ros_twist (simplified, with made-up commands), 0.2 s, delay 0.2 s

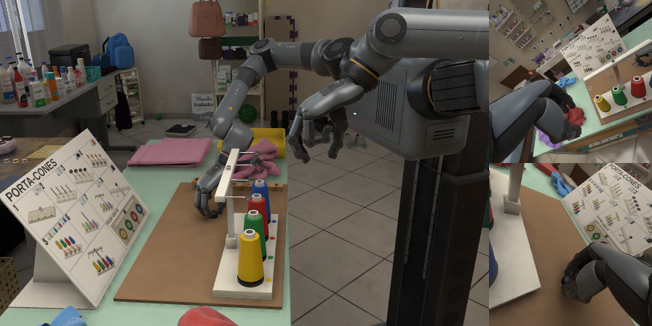R 488 -208 27, 0 0 -100, 97 24 0, 17, tips 17 28 124, 25 62 125, 6 60 125, -13 40 66. L 390 218 341, 0 0 -100, -97 24 0, 34, tips 17 -21 124, 26 -72 124, 6 -73 125, -13 -40 66. Camera 749 888 623, -29 -88 -37, -95 32 -3

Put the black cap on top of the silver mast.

right_twist: {linear: {x: 0.000, y: 0.000, z: 0.000}, angular: {x: 0.00, y: 0.00, z: 0.00}}
right_gripper: {position: 0.000}
right_thumb: {thumb_x: 0.006, thumb_y: 0.063, thumb_z: -0.021}
right_index: {index_x: -0.005, index_y: -0.033, index_z: -0.011}
right_middle: {middle_x: 0.000, middle_y: -0.030, middle_z: -0.012}
right_ring: {ring_x: 0.000, ring_y: 0.000, ring_z: -0.010}
left_twist: {linear: {x: 0.000, y: 0.000, z: 0.000}, angular: {x: 0.00, y: 0.00, z: 0.00}}
left_gripper: {position: 0.034}
left_thumb: {thumb_x: 0.000, thumb_y: 0.000, thumb_z: 0.000}
left_index: {index_x: 0.000, index_y: 0.000, index_z: 0.000}
left_middle: {middle_x: 0.000, middle_y: 0.000, middle_z: 0.000}
left_ring: {ring_x: 0.000, ring_y: 0.000, ring_z: 0.000}
